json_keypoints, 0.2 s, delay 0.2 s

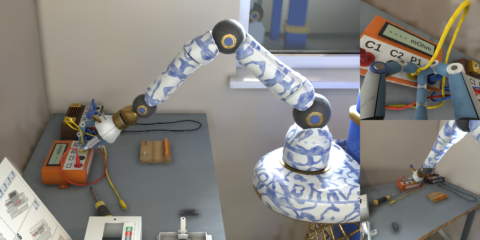R 728 -213 71, 78 -27 -57, -33 -94 -1, 4, tips 0 -14 132, 7 4 132, -4 7 132. Base. Camera 758 1198 833, -22 -87 -44, -97 24 1
{"arm": {"points": [634.7, -180.9, 139.6, 732.0, -201.6, 71.4, 724.2, -224.1, 71.2], "thumb": [0.0, -14.3, 132.5], "index": [6.5, 3.9, 131.5], "middle": [-3.5, 7.0, 131.7]}, "base": [0.0, 0.0, 0.000]}

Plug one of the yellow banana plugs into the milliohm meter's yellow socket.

{"arm": {"points": [635.2, -181.8, 139.2, 731.0, -204.3, 69.8, 724.5, -223.2, 69.8], "thumb": [0.0, -2.2, 123.6], "index": [-5.9, -3.0, 119.7], "middle": [4.2, -1.0, 119.9]}, "base": [0.0, -0.1, 0.000]}
